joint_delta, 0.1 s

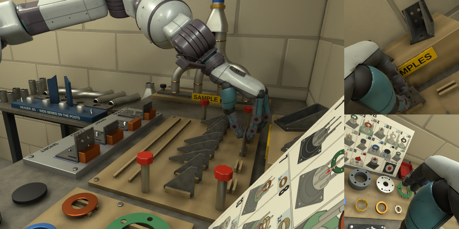R joints 136 34 -72 101 71 -97 63, 774 -60 322, 0 0 -100, 100 -1 0, 119, tips 21 -14 152, 30 130 154, 6 130 155. L joints -24 123 40 84 67 -41 64, 904 557 61, 14 7 -99, -91 -38 -16, 2, tips 21 -46 154, 30 -67 155, 5 -68 154. Torso joints 324. Base. Camera 1164 31 295, -66 68 -33, 71 70 2

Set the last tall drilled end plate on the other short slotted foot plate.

L500500500500500500500499t501491497i499506498m501502499 B500500500
